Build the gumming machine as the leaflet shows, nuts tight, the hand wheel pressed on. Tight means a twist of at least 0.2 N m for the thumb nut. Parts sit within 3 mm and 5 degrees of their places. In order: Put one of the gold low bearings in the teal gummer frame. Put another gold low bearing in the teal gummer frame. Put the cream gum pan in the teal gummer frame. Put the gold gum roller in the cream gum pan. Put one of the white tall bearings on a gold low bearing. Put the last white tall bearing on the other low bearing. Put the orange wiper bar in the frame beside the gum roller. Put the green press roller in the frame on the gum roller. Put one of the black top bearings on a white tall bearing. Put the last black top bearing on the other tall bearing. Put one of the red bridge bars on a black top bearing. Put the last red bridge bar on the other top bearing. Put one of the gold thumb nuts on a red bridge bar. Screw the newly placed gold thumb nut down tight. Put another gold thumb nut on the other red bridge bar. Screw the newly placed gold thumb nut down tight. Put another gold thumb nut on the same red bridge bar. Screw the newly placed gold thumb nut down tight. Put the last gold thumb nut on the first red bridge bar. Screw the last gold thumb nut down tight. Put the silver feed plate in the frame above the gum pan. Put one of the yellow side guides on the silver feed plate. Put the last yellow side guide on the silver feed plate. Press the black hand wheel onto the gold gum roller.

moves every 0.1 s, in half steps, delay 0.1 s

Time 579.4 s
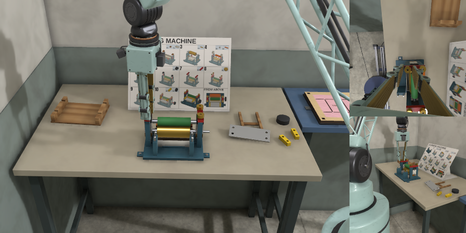C533 R479662509500600500512500599032e541498448

R500500500500420500500
R500500500500422500500
R500500500500422500500
R500500500500422500500
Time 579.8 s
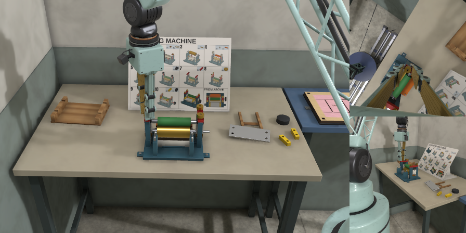C533 R479662509501600500452500588032e541498448

R500500500500420500500
R500500500500420500500
R500500500500422500500
R500500500500422500500
